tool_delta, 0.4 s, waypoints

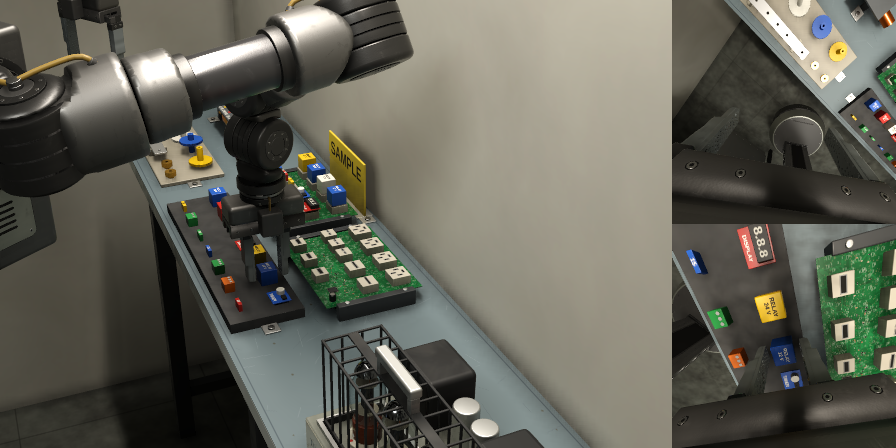R -116 732 1212, 0 100 0, 93 0 37, 40. L -431 533 1611, 0 100 0, 79 0 -61, 110. Base. Camera 1619, -1 48 88, 100 2 0

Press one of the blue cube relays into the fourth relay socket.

R500500500500500500460 L500500500 B500500500
